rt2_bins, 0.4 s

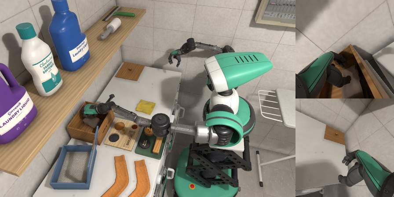R 400 -379 195, 0 0 -100, 89 -46 0, 41, tips 15 19 124, 24 75 125, 6 75 126, -10 40 66, -21 39 60. L 842 157 65, 34 0 -94, -94 0 -34, 36, tips 15 -21 124, 24 -72 125, 6 -73 125, -10 -40 66, -21 -39 59. Base. Camera 243 861 1043, 20 -69 -70, -96 -28 0

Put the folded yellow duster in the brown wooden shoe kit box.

0 128 128 128 128 128 128 145 128 128 128 128 128 128 128 128 128 128 128 128 128 128 128 117 127 184 128 128 126 159 128 128 128 128 128 128 128 128 128 128 128 128 128 128 128 128 128 128
